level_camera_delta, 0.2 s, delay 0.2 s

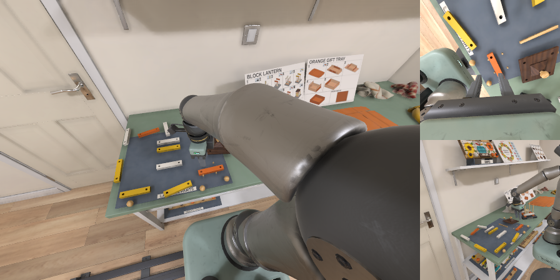R -24 453 300, 9 100 -4, 12 3 99, 37. Base. Camera 588, 0 75 66, 100 0 0

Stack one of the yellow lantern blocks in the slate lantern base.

R389518466500485505500
